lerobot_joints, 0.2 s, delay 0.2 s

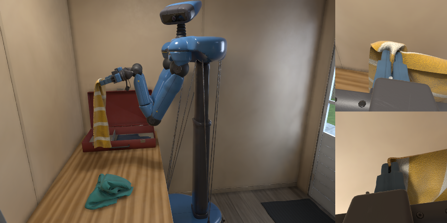R joints -26 23 144 -25 -95 95, 547 -91 596, 96 0 -29, -29 -1 -96, 2. L joints -22 22 146 -21 -95 5, 548 112 595, 96 0 -29, 0 -100 0, 7. Torso joints 815. Base. Camera 298 1511 785, -11 -96 -27, -99 12 -2
{"right_j1.pos": -26.2, "right_j2.pos": 22.7, "right_j3.pos": 144.3, "right_j4.pos": -25.1, "right_j5.pos": -94.8, "right_j6.pos": 95.3, "right_grip.pos": 3, "left_j1.pos": -22.2, "left_j2.pos": 22.0, "left_j3.pos": 145.7, "left_j4.pos": -21.3, "left_j5.pos": -95.1, "left_j6.pos": 4.6, "left_grip.pos": 7, "t1.pos": 815.2, "forward.pos": 0.0, "left.pos": 0.0, "turn_left.pos": 0.0}

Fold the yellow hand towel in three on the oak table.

{"right_j1.pos": -26.3, "right_j2.pos": 22.6, "right_j3.pos": 144.3, "right_j4.pos": -25.3, "right_j5.pos": -94.7, "right_j6.pos": 95.3, "right_grip.pos": 0, "left_j1.pos": -22.2, "left_j2.pos": 21.9, "left_j3.pos": 145.7, "left_j4.pos": -21.4, "left_j5.pos": -95.1, "left_j6.pos": 4.6, "left_grip.pos": 8, "t1.pos": 815.2, "forward.pos": 0.0, "left.pos": 0.0, "turn_left.pos": 0.0}
